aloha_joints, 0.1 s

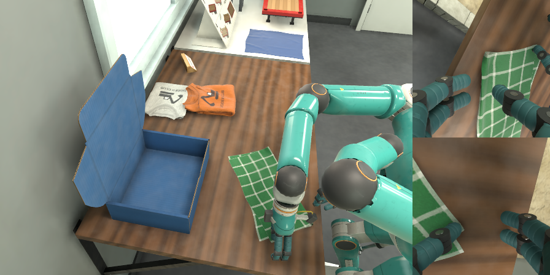R joints 133 17 -83 73 105 -74 -17, 459 201 23, -4 20 -98, -16 97 20, 43, tips 0 -31 145, 12 30 147, -12 29 147. L joints 146 37 -88 141 -87 97 161, 335 63 58, 46 24 -85, 75 40 52, 24, tips 0 21 145, 12 -20 146, -12 -19 146. Torso joints 316. Base. Camera 594 598 825, 11 -69 -72, -98 -17 1
[2.555, 0.642, -1.530, 2.468, -1.512, 1.685, 2.812, 0.19, 0.000, 0.021, 0.145, 0.012, -0.020, 0.146, -0.012, -0.019, 0.146, 2.317, 0.297, -1.448, 1.270, 1.828, -1.294, -0.289, 0.34, 0.000, -0.031, 0.145, 0.012, 0.030, 0.147, -0.012, 0.029, 0.147, 0.316, 0.000, 0.000, 0.000]

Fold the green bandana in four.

[2.565, 0.652, -1.515, 2.465, -1.491, 1.690, 2.800, 0.24, 0.000, 0.024, 0.145, 0.012, -0.022, 0.146, -0.012, -0.022, 0.146, 2.310, 0.294, -1.449, 1.263, 1.825, -1.288, -0.297, 0.36, 0.000, -0.033, 0.147, 0.012, 0.030, 0.147, -0.012, 0.029, 0.147, 0.316, 0.000, 0.000, 0.000]
